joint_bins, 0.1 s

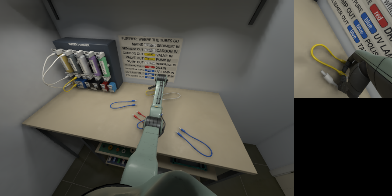R joints 63 54 57 0 -71 -24, 449 -724 5, -18 -19 -97, 72 -69 0, 0, tips 21 41 128, 25 66 131, 8 54 76, -14 52 68. Torso joints 440. Base. Head -51 43. Camera 82 -66 625, 46 -57 -68, -78 -62 0

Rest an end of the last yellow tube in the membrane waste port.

127 130 133 130 120 125 0 127 125 130 127 131 131 128 128 128 128 128 127 128 128 128 128 128 128
